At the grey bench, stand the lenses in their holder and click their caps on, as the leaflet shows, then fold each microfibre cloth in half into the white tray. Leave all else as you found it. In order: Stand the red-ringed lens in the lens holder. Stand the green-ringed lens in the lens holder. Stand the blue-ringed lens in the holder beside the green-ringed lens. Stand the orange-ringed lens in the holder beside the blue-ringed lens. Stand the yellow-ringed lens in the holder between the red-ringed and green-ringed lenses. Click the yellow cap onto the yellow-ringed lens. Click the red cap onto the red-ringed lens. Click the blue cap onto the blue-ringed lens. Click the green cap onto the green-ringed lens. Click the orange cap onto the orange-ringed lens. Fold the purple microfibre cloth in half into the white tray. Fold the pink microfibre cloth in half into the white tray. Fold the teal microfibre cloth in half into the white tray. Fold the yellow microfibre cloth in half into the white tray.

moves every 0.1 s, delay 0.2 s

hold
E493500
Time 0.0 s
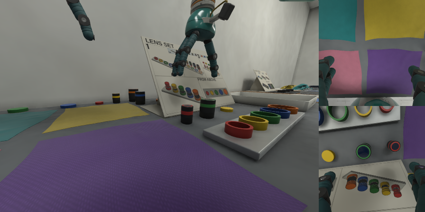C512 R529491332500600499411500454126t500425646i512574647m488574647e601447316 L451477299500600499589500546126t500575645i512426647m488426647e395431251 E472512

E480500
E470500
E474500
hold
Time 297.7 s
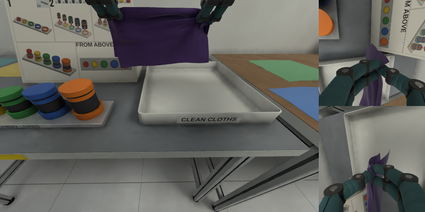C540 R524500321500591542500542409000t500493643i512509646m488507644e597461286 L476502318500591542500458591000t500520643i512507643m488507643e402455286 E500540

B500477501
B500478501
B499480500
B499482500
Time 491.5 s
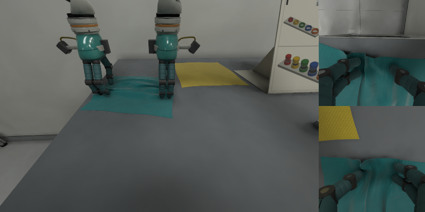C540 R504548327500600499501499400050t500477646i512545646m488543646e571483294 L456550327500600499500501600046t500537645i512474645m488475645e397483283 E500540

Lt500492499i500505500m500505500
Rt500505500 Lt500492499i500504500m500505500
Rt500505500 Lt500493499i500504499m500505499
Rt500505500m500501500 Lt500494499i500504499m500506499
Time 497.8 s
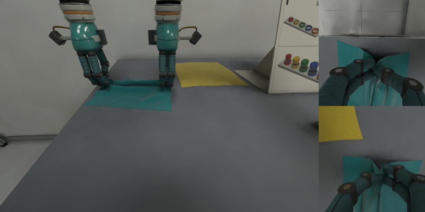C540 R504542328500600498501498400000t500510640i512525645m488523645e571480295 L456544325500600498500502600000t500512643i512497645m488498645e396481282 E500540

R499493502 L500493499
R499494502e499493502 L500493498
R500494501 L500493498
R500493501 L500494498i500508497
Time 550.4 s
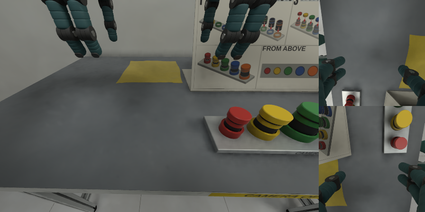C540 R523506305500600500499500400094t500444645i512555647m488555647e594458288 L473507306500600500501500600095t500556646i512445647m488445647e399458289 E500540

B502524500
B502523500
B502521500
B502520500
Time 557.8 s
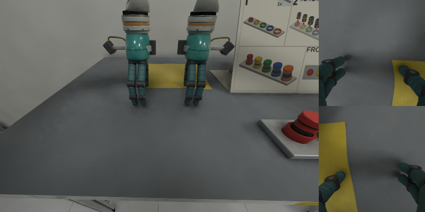C540 R522544320500600493493493400094t500444645i512555647m488555647e588480289 L487545319500600492507508599095t500557646i512445647m488445647e420480292 E500540

R492502490 L492502491
R492502490 L491502491
R492502490 L492501491
R492502489498500501500 L492501491t500496500
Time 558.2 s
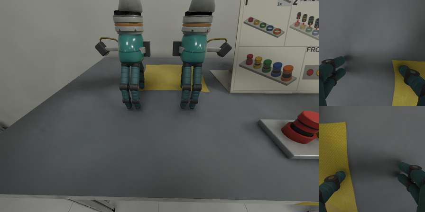C540 R518544316500600493493493400094t500444645i512555647m488555647e586481289 L483545315500600492507508599095t500557645i512445647m488445647e414480290 E500540

R493502489 L493502490
R493502488 L494502490
R494502488 L494501489
R495502488t500504501 L495501489t500496501
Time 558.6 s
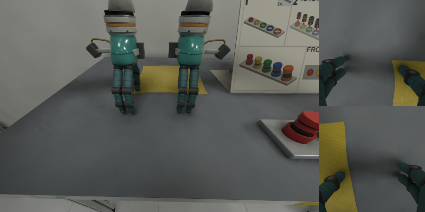C540 R516544312499600493493493401094t500443645i512555647m488555647e586481289 L480545311500600492507508599095t500557645i512445647m488445647e412480289 E500540

R496502488 L496501489
R496502487 L497501489
R497502487 L497502488
R498502487t500506501 L498502488t500497501
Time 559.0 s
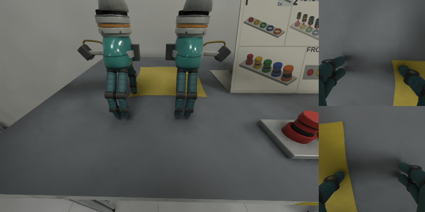C540 R514544308499600493493493401096t500442645i512555647m488555647e586482289 L479545307500600492507508599095t500556645i512445647m488445647e408480287 E500540

R499502487 L499502488
R500502487 L499502487
R500502487t500506501 L499502487
R500502487 L500502487
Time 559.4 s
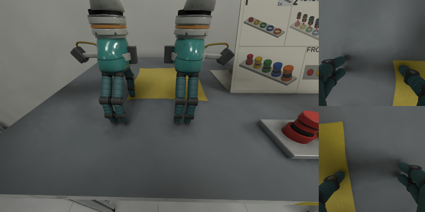C540 R514544303499600493493493400095t500442645i512555647m488555647e587483289 L478545302500600493507507599096t500558646i512445647m488445647e406481286 E500540

R500502487 L500502487t500494500
R500502487 L500502487
R500502487 L500502487
R500502487 L500501487
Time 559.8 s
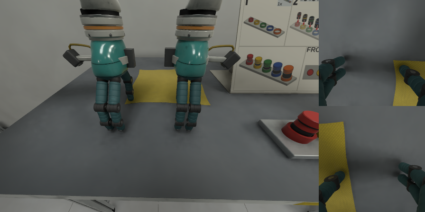C540 R513544298499600493493493400095t500443646i512555647m488555647e587484288 L478545297500600493507507600095t500557645i512445647m488445647e405481285 E500540

R500501487 L500501487
R501501487 L500502488
R501502487 L500502488
R500502488t500505500 L500501488
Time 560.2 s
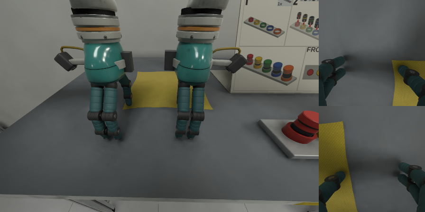C540 R513544293499600493493493400094t500444646i512555647m488555647e588484288 L478545292500600492507508599094t500556645i512445647m488445647e404481285 E500540

R500502489498500500500 L500501489t500496501
R500502493t500504500 L500502493
hold
Lt500496501
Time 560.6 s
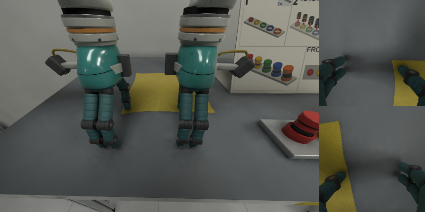C540 R513544289499600493493492401093t500445646i512555647m488555647e588485287 L478545288500600492507508599095t500557645i512445647m488445647e404482284 E500540

hold
R500502498t500503501
R498502496 L498502497
R496502494e496499503 L496502495
R494501494 L494501493
R494501493 L494501493
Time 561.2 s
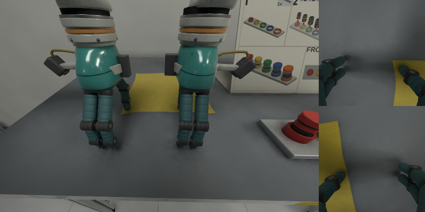C540 R513544289499600492493492401095t500443646i512555647m488555647e588485287 L478545288500600493507507599095t500557646i512445647m488445647e403482284 E500540

R494501493t500504500 L494501494
R494501494t500504500 L494502494
R494501494 L494502495t500496500
R495501495 L495501495
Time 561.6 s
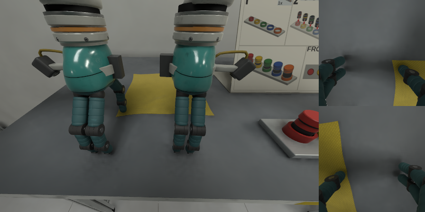C540 R513541287500600492493492401094t500443646i512555647m488555647e588482289 L477543286500600492507508599095t500556646i512445647m488445647e403480284 E500540

Rt500502500 L497501496
R498501498
Lt500498500
hold
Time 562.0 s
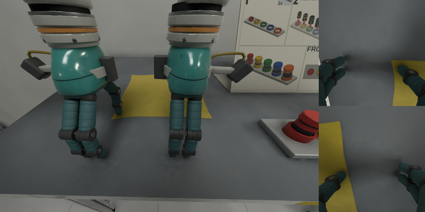C540 R511541286500600492493492401093t500444646i512555647m488555647e586483290 L475543284500600492507508599093t500555646i512445647m488445647e401480283 E500540

Rt500505501i500497500m500496500 Lt500495500i500504500m500504500
R500497500t500512500i500489500m500489500 L500497500t500488500i500512500m500512500
R500492500m500488500 L500493500i500512500m500512500
R500490501i500490500m500495500 L500490501t500498500i500501500m500501500
R501490503t500504500i500496500m500496500 L500491503t500498500i500503500m500504500
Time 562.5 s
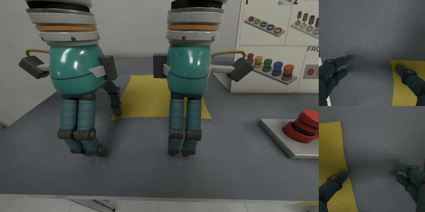C540 R511540285499600492493492401076t500453646i512547647m488546647e586482290 L475541284499600491507509599076t500546646i512454647m488454647e401479283 E500540

R503492508t500495500m500497500 L501493507t500505500i500503500
R506495513501499500500t500505500i500491499m500489499 L502494512501499500500t500499500m500505500
R509497519t500501500i500499500m500498500 L502495518t500497500
R511498525501499500500t500509499i500493499m500494499 L502497523501499500500i500503500m500503500e505493504
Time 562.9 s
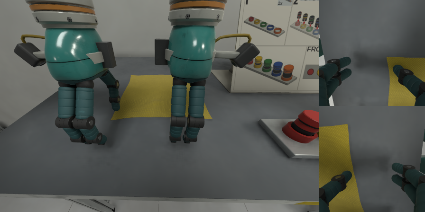C540 R512536288499600492493492401072t500454646i512543647m488543647e587480290 L475538286500600491507509599074t500548646i512456647m488456647e401477284 E500540

R512499528502498500500t500499500i500503500m500504500 L503499527501498500500t500487499i500511499m500510499
R513499529502498500500t500499500 L503499529502498500500t500498500i500502500m500502500
R513499529502498499500 L503499529502498500500i500498500m500498500
R513499529 L503498529502498500500
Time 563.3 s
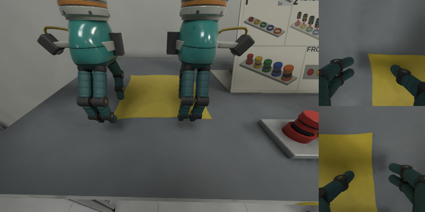C540 R516538299499600494496494400065t500458645i512540646m488540646e589479289 L475539298500600494504506600058t500539645i512463646m488463646e402477285 E500540

R513499529502498500500 L503498530502498500500
R514499529502498500500 L503498530
R514499529502499500500 L503499527502499500500
R512499527502499500500 L502500524502498500500
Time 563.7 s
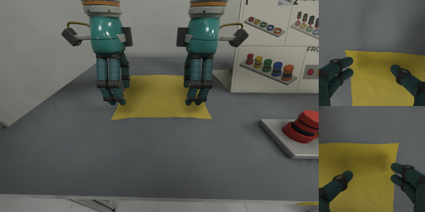C540 R523535311500600496499496400067t500457645i512541646m488542646e593475289 L478536310500600496501504600067t500542646i512459646m488459646e407474288 E500540

R509501522 L502502520
R506503516501499500500 L502503515501499500500
R503504512 L501505511
R502506509 L501506509
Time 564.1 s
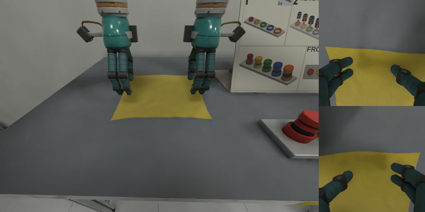C540 R527535322500600497500497400067t500457645i512541646m488542646e594474289 L479536320500600497499503600067t500543646i512459646m488459646e411474290 E500540

R501507508 L500507507
R501508507 L500507507
R500507507 L500507507
R500507506 L500506506
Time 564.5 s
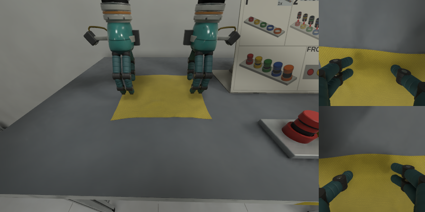C540 R528538326499600498501498400067t500457645i512541646m488542646e592475289 L479539325500600498499502600067t500543646i512459646m488459646e414475291 E500540

L500504503
hold
R500500500
hold
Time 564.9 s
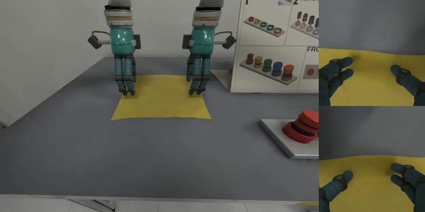C540 R528540328500600498501498400067t500457645i512541646m488542646e591476289 L479541326499600498499502600067t500543646i512459646m488459646e415476291 E500540

hold
R500501499 L500501499
R500502498 L500502497
R500502497 L500502497
R500502497 L500502498
R500503497 L500502498
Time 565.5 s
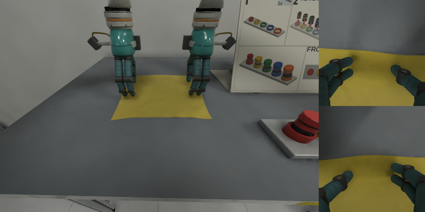C540 R528540328499600498500498400067t500457645i512541646m488542646e592476289 L479542325500600498499502600067t500543646i512459646m488459646e414476291 E500540

R500503498 L500503498
R500503499 L500503499
R500503500 L500503500
R500504500 L500504500
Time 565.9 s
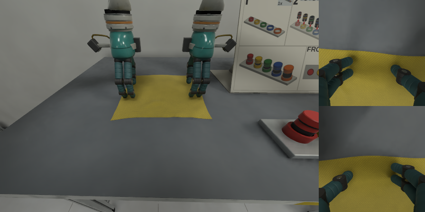C540 R528541327499600498500498400067t500457645i512541646m488542646e592477289 L479543325500600498499502600067t500543646i512459646m488459646e414476290 E500540

R500503500 L500504500
R500502500
Lt500501500
hold
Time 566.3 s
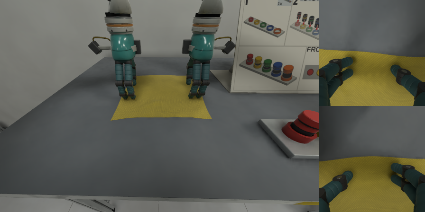C540 R526545326500600498501498400067t500457645i512541646m488542646e590480288 L477546324500600498499502600067t500542646i512459646m488459646e412479289 E500540

hold
Rt500505500i500495500m500495500 Lt500495500i500505500m500505500
hold
Rm500495500 Li500505500m500505500
Rt500505500i500495500m500495500 Lt500495500i500505500m500505500
Rt500505500m500495500 Lt500495500i500505500m500505500
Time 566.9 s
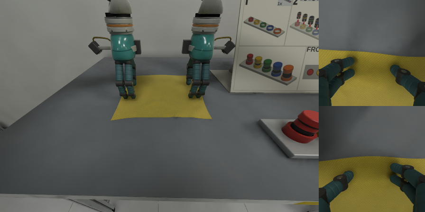C540 R526544326500600498501498400063t500459646i512540646m488539646e590480288 L477546324500600498499501600062t500541645i512462646m488462646e412479289 E500540

Rt500505500i500495500 Li500505500m500505500
Rt500505500i500495500m500495500 Lt500495500i500505500m500505500
Rt500505500i500495500m500495500 Lt500495500i500505500m500505500
Rt500505500i500495500m500495500 Lt500495500i500505500m500505500
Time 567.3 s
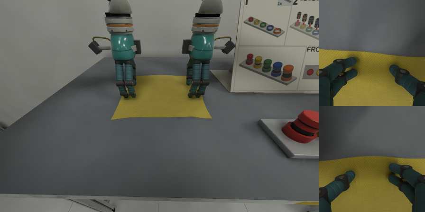C540 R526544326499600498501498400059t500461646i512537646m488537646e590479288 L477546324500600498499502600057t500540646i512465647m488467647e412479289 E500540

Rt500505500i500495500m500495500 Lt500500499i500505500m500505500
Rt500505500i500495500m500495500 Li500505500m500505500
Rt500506500i500495500m500495500 Li500505500m500505500
Ri500495500m500495500 Li500505500m500505500
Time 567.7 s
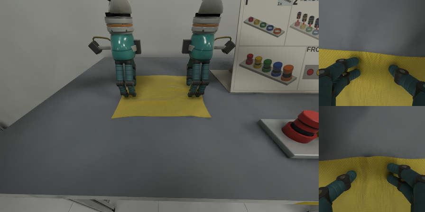C540 R526544326499600498501498400052t500464646i512534647m488534647e590479288 L477546324500600498499502600051t500539645i512470647m488473647e412479289 E500540

Rt500506500i500495500m500495500 Lt500500501i500505500m500505500
Rt500506499i500495500m500495500 Li500505500m500505500
Rt500506499i500495500m500495500 Li500506500m500506500
Rt500506500i500495500m500494500 Li500506500m500505500
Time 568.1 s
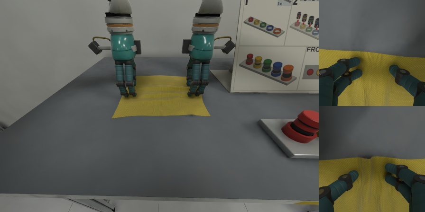C540 R526544326499600498501498400045t500468646i512530647m488530647e590479288 L477546324500600498499502600047t500539645i512473647m488477647e412479289 E500540

Rt500505500i500495500 Li500506500m500505500
Rt500505500i500495500m500494500 Lm500505500
Rt500506500i500495500 Li500502499m500505500
Rt500506500i500495500m500498500 Lm500505500
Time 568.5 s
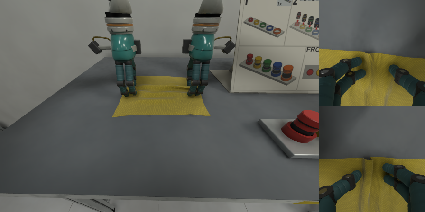C540 R526544326499600497501497400035t500474646i512525647m488529647e590480289 L477546324500600498499502600044t500539646i512475647m488483647e412479289 E500540

Rt500505500i500495500 Lm500506500
Rt500506500i500495500 Lm500506500
Rt500506500i500495500
Rt500506499i500494499m500498499 Lt500496500i500502500m500503499
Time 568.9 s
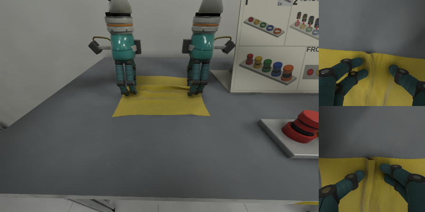C540 R526544326499600498501498400029t500479646i512521647m488529647e590479288 L477546324500600498499502600040t500539646i512477646m488486647e412479289 E500540

R500503500500500499500t500507499i500494500 Lt500492499i500505499m500505497
Rt500507499i500495500 Lt500490498i500507498m500507496
Ri500495500 L499503500500500500500t500491498m500507497
Rt500506500i500495500 Lt500492499i500505499m500505499
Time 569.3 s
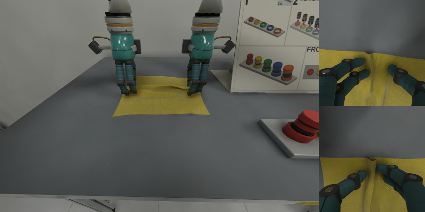C540 R526544326500600498501498400020t500484646i512515647m488528646e590479289 L477546324500600498499502600032t500535645i512481646m488491645e412479289 E500540

Rt500505500i500495500 Lm500504500
R501503500t500505500i500495500 Lt500495500i500503500m500503500
Rt500506499i500494499 Lt500495499i500503500m500503500
Rt500506499i500499499 Lt500494499i500503500m500503500
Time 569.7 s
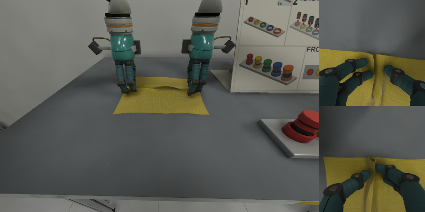C540 R526544326500600498501498400013t500489646i512512647m488527646e590479289 L477546324500600498499502600022t500529644i512485645m488496644e412479289 E500540

Rt500505499 Li500503500m500503500
Rt500505500 L500501500t500495500i500503500m500503500
Rt500503500 Li500503500m500503500
Rt500502499i500496499m500497500 Lt500496500i500503500m500503500
